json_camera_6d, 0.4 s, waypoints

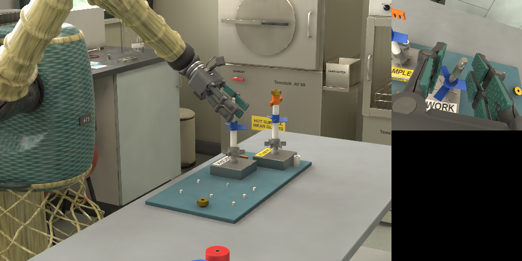R 109 -58 1817, 67 68 -29, -56 22 -80, 42. Camera 627, -1 -96 -27
{"arm": {"position": [0.109, -0.058, 1.817], "rotation": [0.480, -0.698, -0.532, -0.565, 0.218, -0.796], "gripper": 0.042}}

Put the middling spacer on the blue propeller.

{"arm": {"position": [0.153, -0.075, 1.781], "rotation": [0.603, -0.561, -0.567, -0.554, 0.217, -0.804], "gripper": 0.042}}
